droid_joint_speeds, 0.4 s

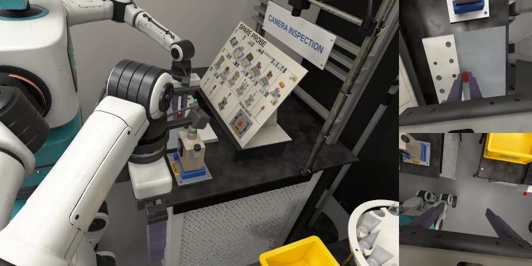R joints 108 97 -80 143 -68 109 -131, 230 -349 224, 0 0 -100, 0 -100 0, 128. L joints 86 38 -100 99 85 -78 -28, 462 167 38, 0 0 -100, -100 0 0, 17. Torso joints 357. Base. Camera 179 -633 653, 33 70 -63, 93 -35 9

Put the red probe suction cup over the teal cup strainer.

[0.01, 0.02, -0.08, 0.02, -0.06, -0.04, -0.01, 0.00, 0.26, -0.20, 0.18, 0.05, 0.26, -0.29, 0.21, 0.90, 0.016, 0.000, 0.000, 0.000]
